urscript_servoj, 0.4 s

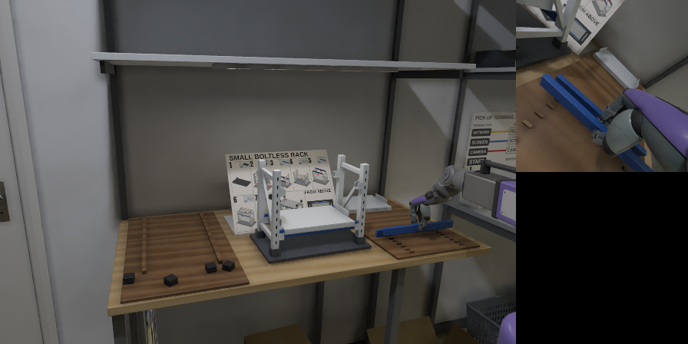R joints 6 86 125 15 -52 -26, 755 -21 53, 0 0 -100, 97 25 0, 7, tips 16 37 122, 22 59 122, 5 58 122, -13 56 119, -28 56 107. Torso joints 693. Base. Camera -348 678 544, 96 -12 -25, -12 -99 1
servoj([0.1055, 1.5073, 0.125, 0.2690, -0.9118, -0.4557])
rq_move(237)
set_thumb([0.016, 0.037, 0.122])
set_index([0.022, 0.059, 0.122])
set_middle([0.005, 0.058, 0.122])
set_ring([-0.013, 0.056, 0.119])
set_little([-0.028, 0.056, 0.107])
set_torso([0.693])
set_base([0.000, 0.000, 0.0000])

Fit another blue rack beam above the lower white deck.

servoj([0.1049, 1.5420, 0.124, 0.2608, -0.9454, -0.4423])
rq_move(255)
set_thumb([0.018, 0.058, 0.113])
set_index([0.021, 0.049, 0.119])
set_middle([0.005, 0.052, 0.120])
set_ring([-0.013, 0.052, 0.118])
